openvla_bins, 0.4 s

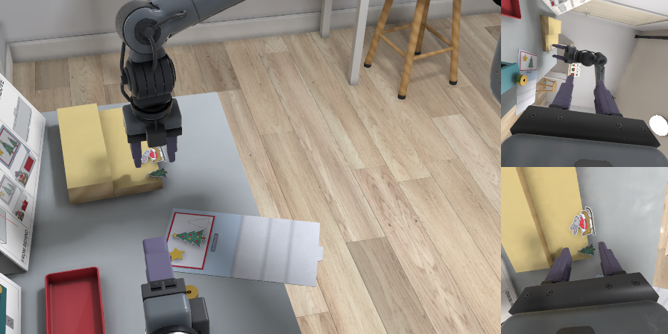R -178 -21 1325, -8 61 79, 96 -17 22, 52. L -116 117 891, -22 -64 74, 2 -76 -65, 41. Camera 911, 2 -76 -65

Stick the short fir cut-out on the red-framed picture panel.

128 132 132 128 129 128 140 128 128 128 128 128 128 110
